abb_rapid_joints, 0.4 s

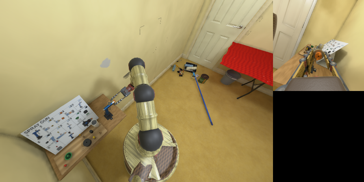R joints 42 58 19 86 53 100 164, 484 -114 149, 7 100 0, 87 -6 49, 40. Torso joints 273. Base. Camera 24 127 957, 37 -47 -80, -78 -62 0
MoveAbsJ [41.9,57.8,18.9,85.9,53.2,100.5,164.5], vmax, fine, tool0;
g_MoveTo 39.6;
Set_torso [273.4];
Set_base [0.0,0.0,0.0];

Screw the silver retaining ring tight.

MoveAbsJ [41.8,58.0,18.7,85.5,53.0,100.8,165.5], vmax, fine, tool0;
g_MoveTo 51.8;
Set_base [0.0,0.1,0.0];
